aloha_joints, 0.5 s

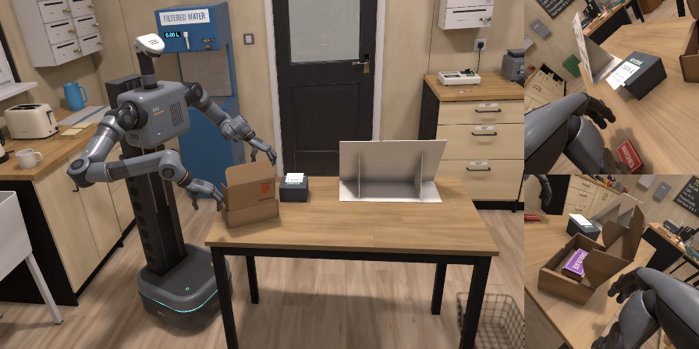R joints 13 67 -17 117 76 -61 -2, 535 -261 945, -6 8 -99, 78 62 0, 68, tips 17 4 124, 27 89 125, 6 89 125, -16 89 121. L joints 2 44 -31 132 5 -88 65, 472 220 896, 0 -1 -100, -95 -32 1, 67, tips 17 -5 123, 27 -88 124, 6 -88 124, -16 -88 121. Torso joints 676. Base. Camera 1503 -1241 1725, -52 73 -44, 83 54 -8
[0.028, 0.760, -0.540, 2.303, 0.087, -1.541, 1.135, 0.69, 0.017, -0.005, 0.123, 0.027, -0.088, 0.124, 0.006, -0.088, 0.124, -0.016, -0.088, 0.121, 0.235, 1.168, -0.290, 2.047, 1.333, -1.059, -0.041, 0.71, 0.017, 0.004, 0.124, 0.027, 0.089, 0.125, 0.006, 0.089, 0.125, -0.016, 0.089, 0.121, 0.676, 0.000, 0.000, 0.000]

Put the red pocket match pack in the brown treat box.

[0.007, 0.766, -0.528, 2.304, 0.069, -1.545, 1.149, 0.69, 0.017, -0.005, 0.123, 0.027, -0.089, 0.124, 0.006, -0.089, 0.124, -0.016, -0.088, 0.121, 0.235, 1.169, -0.289, 2.049, 1.332, -1.060, -0.040, 0.71, 0.017, 0.004, 0.124, 0.027, 0.089, 0.125, 0.006, 0.089, 0.125, -0.016, 0.089, 0.121, 0.676, 0.000, 0.000, 0.000]
